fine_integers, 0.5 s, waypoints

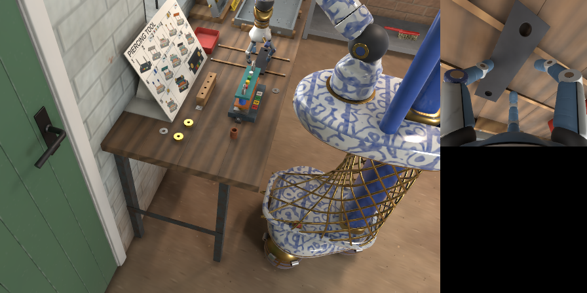R 423 -309 789, -2 1 -100, 100 0 -2, 79, tips 0 -47 147, 41 24 147, -42 24 147. Base. Camera 231 1048 1745, 15 -64 -75, -96 -29 5
42328,-30905,78935,-22017,-22079,93,7900,0,-4681,14708,4134,2414,14650,-4158,2361,14658,0,0,0

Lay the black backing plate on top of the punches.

41827,-30937,79699,-22077,-22053,44,7924,0,-4761,14616,4089,2403,14648,-4233,2397,14688,5,-5,-1
